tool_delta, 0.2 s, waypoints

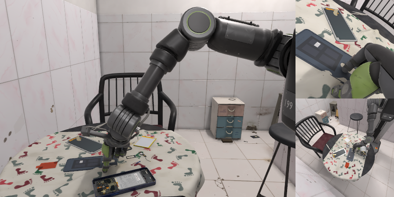R -135 368 591, -24 97 -6, -14 3 99, 22, tips 17 23 113, 18 72 113, 6 50 71, -12 46 64, -26 44 58. Camera 383, 0 26 97, 100 1 0

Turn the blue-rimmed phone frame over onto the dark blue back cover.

R498503503500500500507t500498500i499511499m500500500r500500500l500501500
